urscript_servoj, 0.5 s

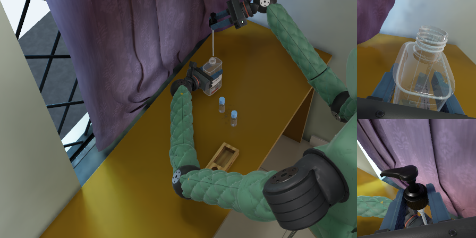R joints 30 13 -6 96 70 -75 134, 893 -133 408, 42 84 -34, 90 -44 0, 31. L joints 41 10 -53 57 -59 46 -92, 897 -146 125, 15 -97 -21, -99 -16 0, 49. Torso joints 879. Base. Camera -254 763 1860, 49 -30 -82, -58 -81 -5
servoj([0.5171, 0.2268, -0.1027, 1.6756, 1.2247, -1.3056, 2.3468]) # right
rq_move(183) # right
servoj([0.7191, 0.1821, -0.9240, 0.9879, -1.0384, 0.7986, -1.6117]) # left
rq_move(140) # left
set_torso([0.879])
set_base([0.000, 0.000, 0.0000])

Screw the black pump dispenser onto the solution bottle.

servoj([0.4915, 0.2213, -0.1033, 1.6502, 1.2290, -1.2839, 2.3005]) # right
rq_move(255) # right
servoj([0.7195, 0.1821, -0.9244, 0.9874, -1.0383, 0.7988, -1.6108]) # left
rq_move(162) # left
set_base([0.000, 0.000, 0.0002])
